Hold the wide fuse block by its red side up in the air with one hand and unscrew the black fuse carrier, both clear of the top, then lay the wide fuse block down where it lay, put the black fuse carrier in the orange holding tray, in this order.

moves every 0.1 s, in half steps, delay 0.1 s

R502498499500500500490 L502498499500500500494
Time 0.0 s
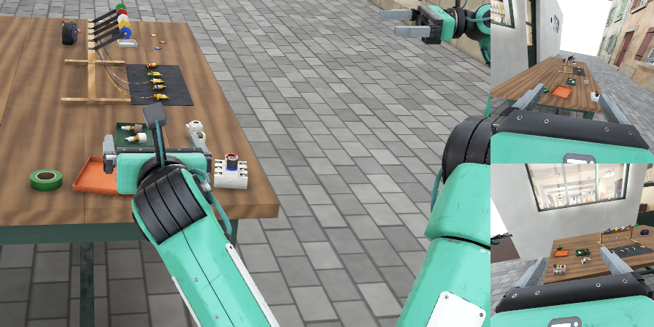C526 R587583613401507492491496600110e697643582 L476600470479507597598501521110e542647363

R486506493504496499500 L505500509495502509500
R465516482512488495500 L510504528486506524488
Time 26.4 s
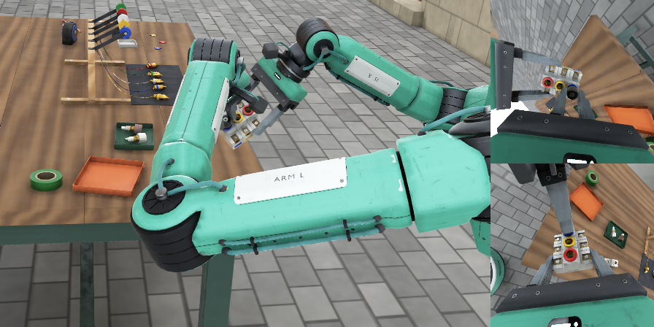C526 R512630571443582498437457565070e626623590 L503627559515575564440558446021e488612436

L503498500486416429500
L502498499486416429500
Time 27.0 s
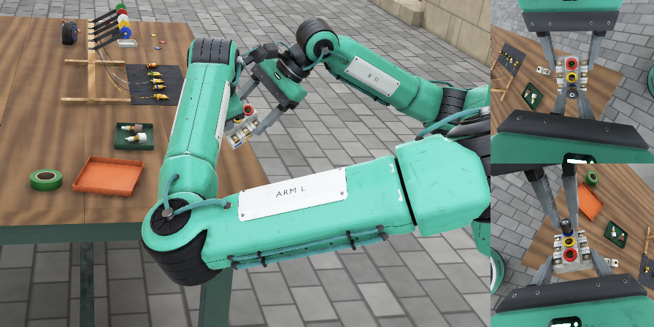C526 R512630571443582498437458565070e626623590 L503627559515575564563543435021e492620439

L503496500486414429500
L502498499484416430500
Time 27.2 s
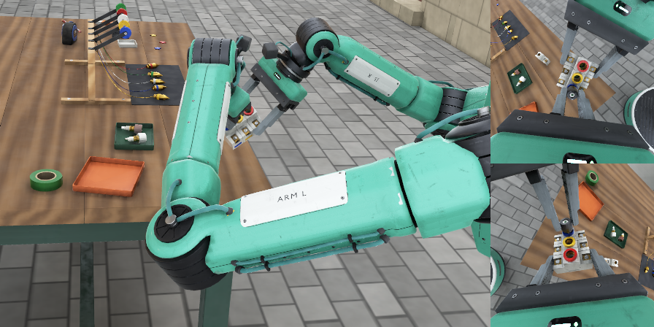C526 R512630571443582498437457565070e626623590 L503627559515575564589518458021e494623440

L502498499484416430500e520528518
L503498500486416429500
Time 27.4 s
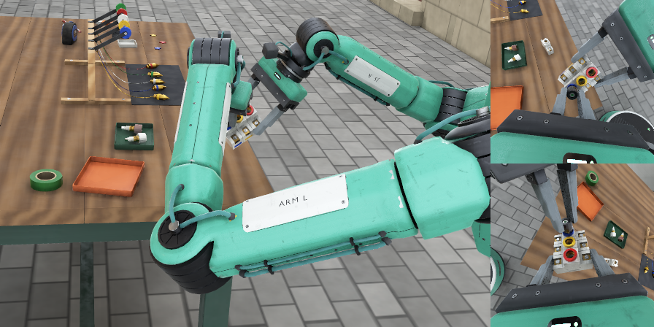C526 R512630571443582498437457565070e626623590 L503626559515576564598497480021e494624440

L503498500485416432500
L503498500484416430500
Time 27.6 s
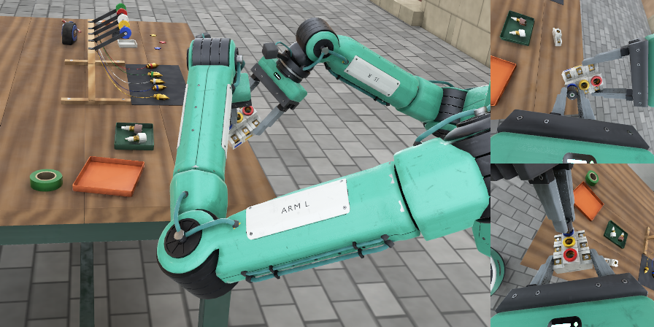C526 R512630571443582498437457565070e626623590 L503626559515575564592465519021e498629443

L502498499484416430500
L502498499484416430500e528532524
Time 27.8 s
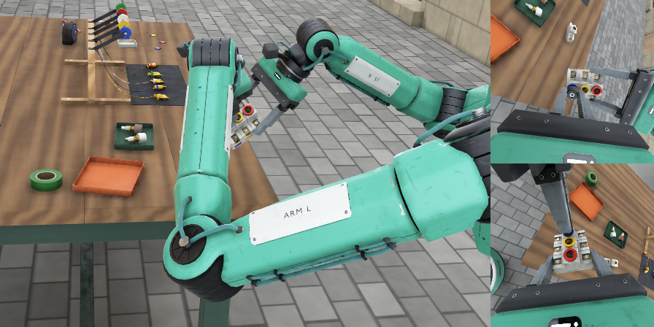C526 R512630571443582498437458565070e626623590 L503626559515575564576450541021e499630444

L502496499484416430500
L504496499484416430500
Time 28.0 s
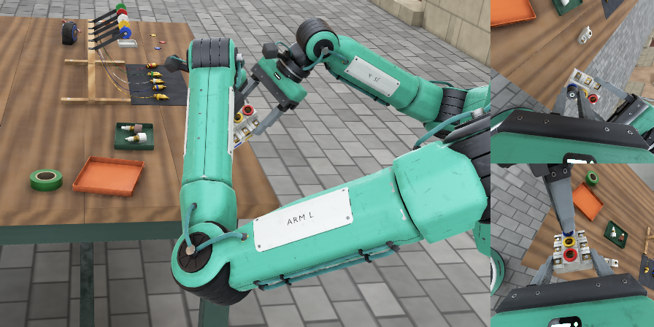C526 R512630570443582498437458565070e626623590 L503626559516575564544437564021e501633446

L503496497484416430500
L503496497484416430500e535528530
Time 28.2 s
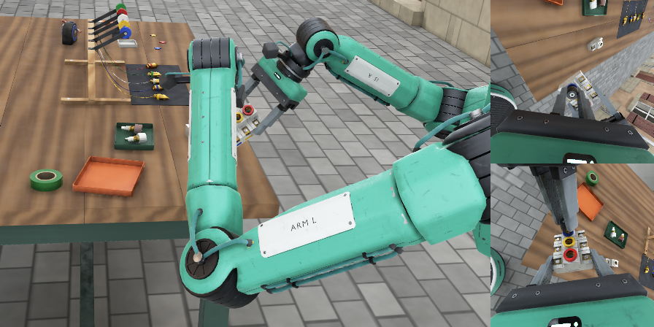C526 R512630570443582497437458565070e626623590 L503626559515575564494436576021e506638449

L502496499484416430500
L503496497484418430500
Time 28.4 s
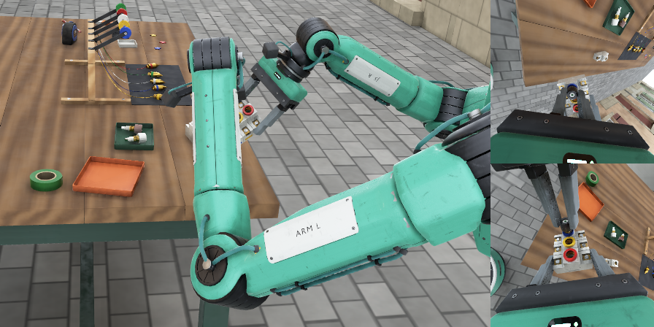C526 R512630570443582498437458565070e626623590 L503626559515575565454447572021e510641453

L503496497484418430500
L502494496483418429500e542522541
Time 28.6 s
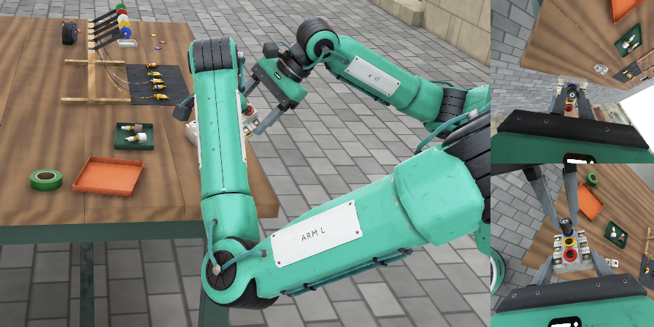C526 R512630570443582497437458565070e626623590 L503626559515575564430462560021e512642454

L502494496488440448500
L503496497494472477500
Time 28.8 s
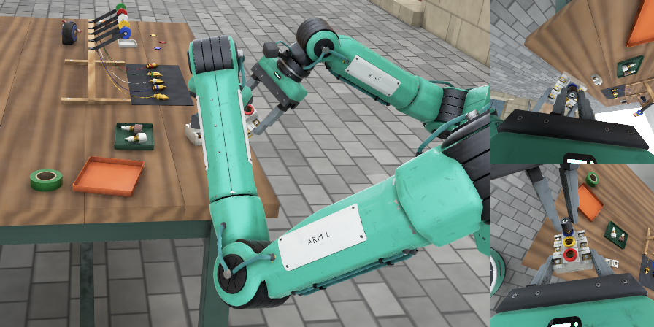C526 R512630571443582498437458565070e626623590 L503626558515575564407489535021e518646459

hold
hold
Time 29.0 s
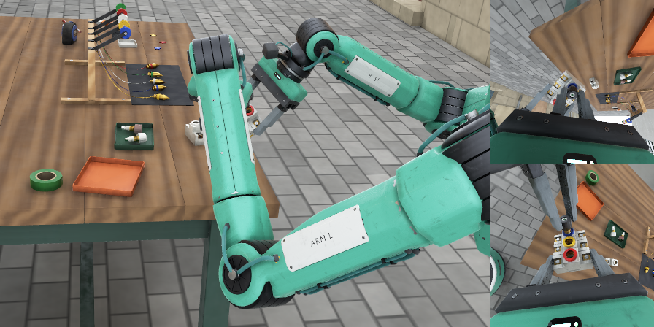C526 R512630571443582498437458565070e626623590 L503625558515576564406491532021e519646460

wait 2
R503498500 L501492494
R503502503 L499484486
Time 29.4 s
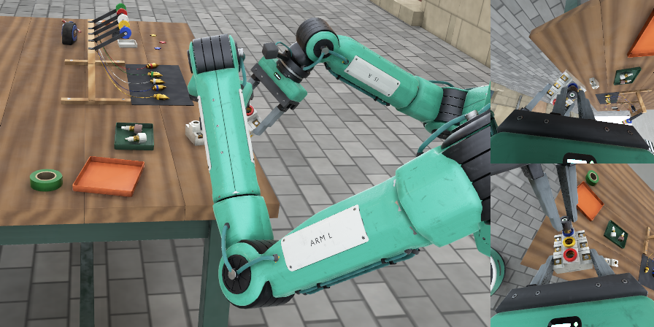C526 R512630571443582498437458565070e626623590 L503625558515576564406491532021e518646460

R504508507 L498474478
R505512512 L494470474501504504500
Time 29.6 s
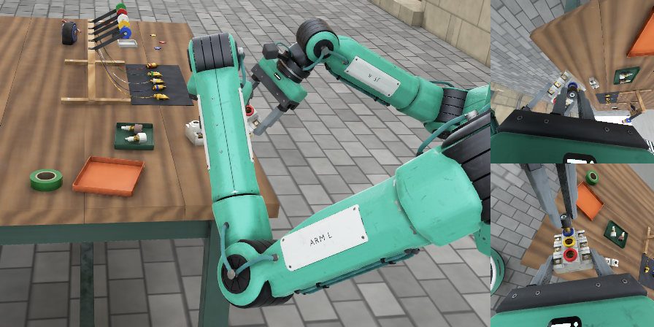C526 R512631571443582498437458565070e627623591 L502623556514575564406491532021e517645459

R505518512493496501500 L473472473504522527500
R502522512487490500500 L448476475510542554500
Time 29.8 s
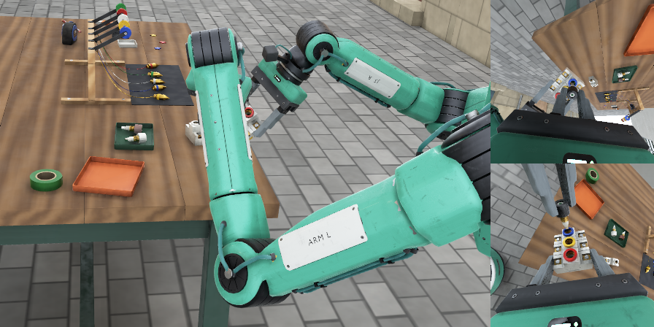C526 R512633573443582497437458565070e628624591 L501620554514576564407487535021e514643457

R499526508480486501500 L428488482510554572500
R497526505474484500500 L415500488509560580500
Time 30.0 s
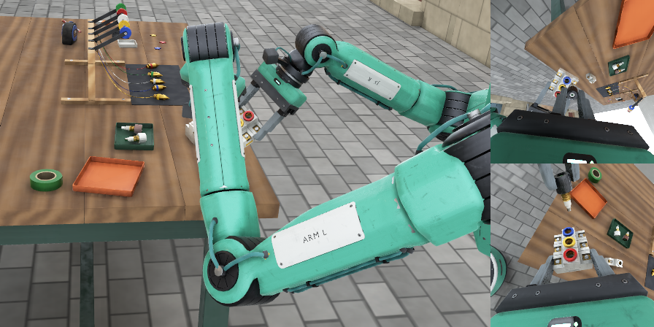C526 R512636574443582490434462564070e629626590 L494618552507575565421464550021e508639451

R497528503472482500500 L410510494505564584500
R496524501472480500500 L409518497500564588500
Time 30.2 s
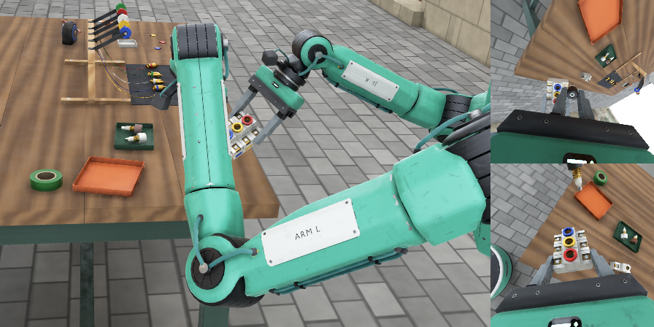C526 R512639575444580477430469564070e630628590 L484619551499575567449442564021e502635444

R497526500472480500500 L412524500496562589500
R498526501472482500500 L416528502492560587500
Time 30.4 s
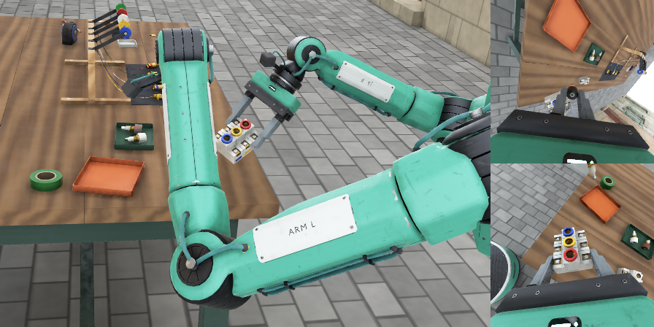C526 R511642575446577465425476561070e629629588 L474622551491574567487432572021e499631439

R500526500473482499500 L420536507487560588500
R498524501473482499500 L424544508484558588500
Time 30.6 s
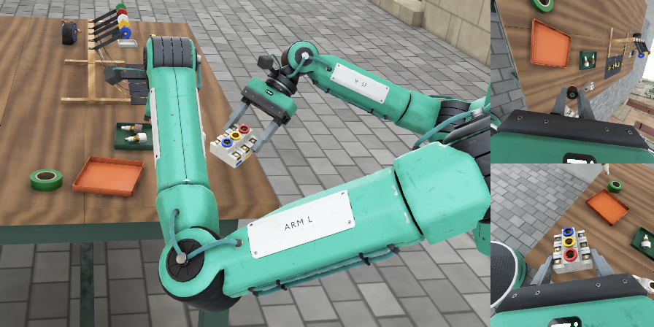C526 R511645575448573456422481559070e628630587 L468624551484572567516435574021e497630437

R497524500473482499500 L431552510479558587500
R499524498473480499500 L439556511473554584500
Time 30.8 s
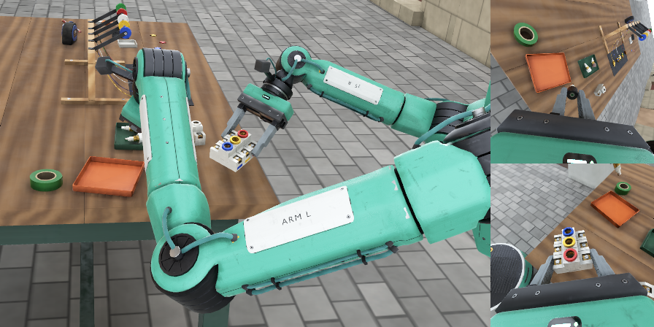C526 R510649575453567442417488554070e624630585 L457631553474569568559456568021e494626432

R502524499473480499500 L453558513476542569500
R502524499474482500500 L469556513484528547500
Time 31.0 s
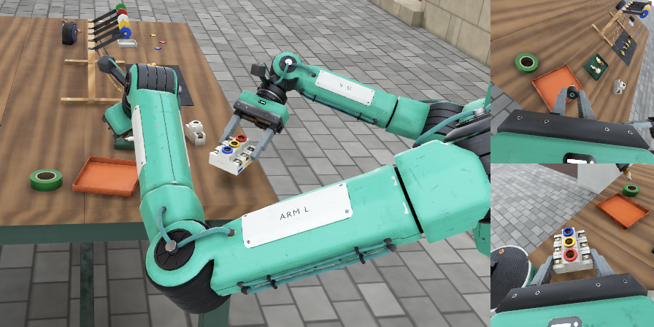C526 R510652575458560432413494548070e620629582 L451637554466566567581484557021e493625431

R502526499480488501500 L483546511492514525500
R502528499487492500500 L494532508
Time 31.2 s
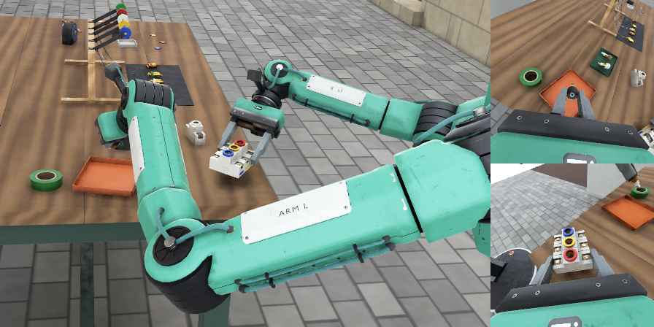C526 R510655575463553424410498543070e616629580 L447643556463564567587498550021e494626432

R501528502494496499500 L501516504
R501524502
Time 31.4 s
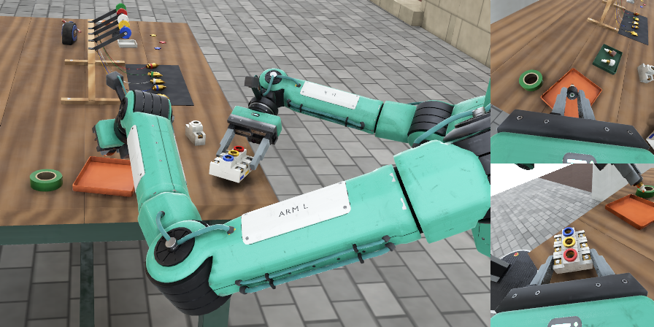C526 R510658575465550421409500541070e614628579 L447647556462564567587500549021e494626432

R501518502500500500500
R503510500500500500510
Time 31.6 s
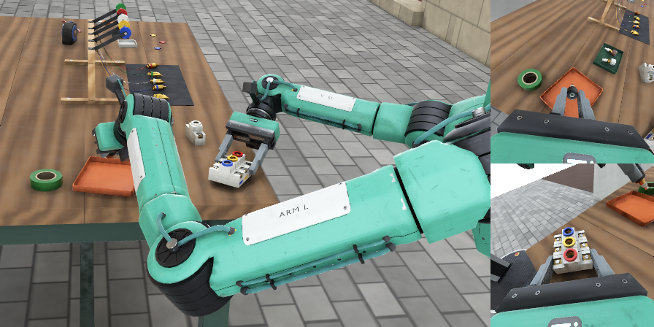C526 R509661575465551421409500541070e613628579 L447647556462564567587500550021e494626432

R503502497
hold
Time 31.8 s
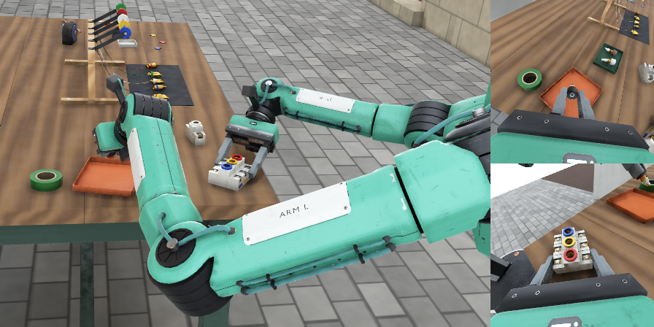C526 R509662575465551421409500541080e613628578 L447647556462564567587500550021e494626432

hold
R503498500
